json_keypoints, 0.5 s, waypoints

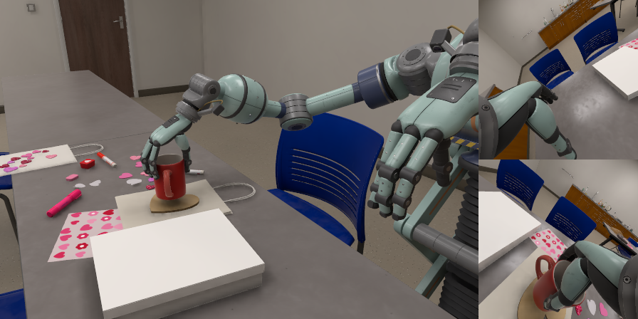R 637 -460 102, 2 -1 -100, 100 -4 2, 66, tips 15 3 125, 22 81 126, 4 87 126, -13 85 122. L 544 127 276, 0 0 -100, -100 0 0, 96, tips 15 12 123, 21 -106 124, 4 -106 125, -13 -107 122. Camera 931 378 480, -47 -80 -37, -86 51 -1
{"right": {"points": [635.1, -459.5, 222.3, 594.4, -458.5, 101.5, 680.4, -461.9, 103.1], "thumb": [15.2, 2.9, 124.6], "index": [22.0, 81.1, 125.7], "middle": [3.9, 86.8, 125.5], "ring": [-12.6, 85.4, 122.0]}, "left": {"points": [544.4, 126.7, 396.3, 486.3, 126.7, 276.3, 602.3, 126.9, 276.3], "thumb": [15.1, 12.0, 123.1], "index": [21.1, -105.6, 124.2], "middle": [4.0, -106.2, 125.3], "ring": [-12.6, -106.9, 121.5]}}

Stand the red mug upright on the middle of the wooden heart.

{"right": {"points": [634.6, -460.8, 201.9, 601.9, -460.3, 81.1, 673.1, -463.4, 82.8], "thumb": [15.2, 25.9, 123.6], "index": [20.0, 70.1, 124.7], "middle": [4.2, 76.9, 124.4], "ring": [-11.7, 80.3, 121.8]}, "left": {"points": [544.0, 127.5, 396.4, 486.0, 127.4, 276.4, 602.0, 127.7, 276.4]}}
